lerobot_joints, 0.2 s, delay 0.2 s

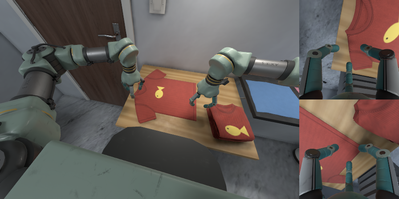R joints 97 35 -103 108 -117 95 39, 474 -151 889, 0 0 -100, -100 -7 0, 56, tips 0 -38 146, 30 17 145, -30 18 145. L joints 84 44 -87 111 -130 111 -12, 464 206 885, 0 0 -100, 73 -68 0, 60, tips 0 40 146, 32 -18 146, -32 -18 146. Torso joints 324. Base. Camera 98 19 1349, 57 15 -81, 25 -97 0
{"right_j1.pos": 96.7, "right_j2.pos": 34.9, "right_j3.pos": -103.3, "right_j4.pos": 107.8, "right_j5.pos": -116.6, "right_j6.pos": 95.0, "right_j7.pos": 39.5, "right_grip.pos": 40, "right_thumb_x.pos": 0.0, "right_thumb_y.pos": -38.2, "right_thumb_z.pos": 146.1, "right_index_x.pos": 30.4, "right_index_y.pos": 17.5, "right_index_z.pos": 145.3, "right_middle_x.pos": -30.5, "right_middle_y.pos": 17.6, "right_middle_z.pos": 145.3, "left_j1.pos": 84.5, "left_j2.pos": 44.1, "left_j3.pos": -86.8, "left_j4.pos": 111.2, "left_j5.pos": -130.3, "left_j6.pos": 110.7, "left_j7.pos": -11.7, "left_grip.pos": 42, "left_thumb_x.pos": 0.0, "left_thumb_y.pos": 40.4, "left_thumb_z.pos": 146.1, "left_index_x.pos": 31.9, "left_index_y.pos": -18.3, "left_index_z.pos": 145.7, "left_middle_x.pos": -31.9, "left_middle_y.pos": -18.2, "left_middle_z.pos": 145.7, "t1.pos": 323.6, "forward.pos": 0.0, "left.pos": 0.0, "turn_left.pos": 0.0}

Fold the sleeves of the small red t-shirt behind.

{"right_j1.pos": 94.7, "right_j2.pos": 35.0, "right_j3.pos": -106.1, "right_j4.pos": 107.0, "right_j5.pos": -117.3, "right_j6.pos": 90.8, "right_j7.pos": 26.3, "right_grip.pos": 36, "right_thumb_x.pos": 0.0, "right_thumb_y.pos": -33.2, "right_thumb_z.pos": 145.3, "right_index_x.pos": 24.7, "right_index_y.pos": 14.2, "right_index_z.pos": 144.5, "right_middle_x.pos": -25.0, "right_middle_y.pos": 14.3, "right_middle_z.pos": 144.5, "left_j1.pos": 80.5, "left_j2.pos": 42.7, "left_j3.pos": -86.4, "left_j4.pos": 108.9, "left_j5.pos": -132.9, "left_j6.pos": 108.9, "left_j7.pos": -4.6, "left_grip.pos": 40, "left_thumb_x.pos": 0.0, "left_thumb_y.pos": 36.6, "left_thumb_z.pos": 147.0, "left_index_x.pos": 31.8, "left_index_y.pos": -18.8, "left_index_z.pos": 146.2, "left_middle_x.pos": -31.8, "left_middle_y.pos": -18.7, "left_middle_z.pos": 146.2, "t1.pos": 323.6, "forward.pos": -0.2, "left.pos": 0.1, "turn_left.pos": 0.0}
